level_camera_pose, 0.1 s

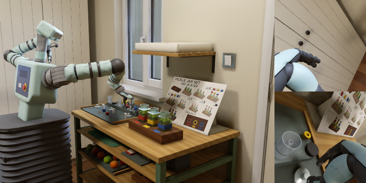R -59 456 1774, 0 100 0, 95 0 -30, 15, tips 13 20 105, 13 58 105, 5 37 62. L -685 180 2163, 0 100 -1, 26 -1 -97, 81, tips 13 10 103, 18 -89 104, 3 -90 105. Base. Camera 525, 0 19 98, 100 1 0
R485614693500600500595500470015t500500500i500500500m500500500 L329545791500600499526499403081t500500500i500500500m500500500 B500500500

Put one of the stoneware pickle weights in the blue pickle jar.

R485617693500600500595500470015m500500499
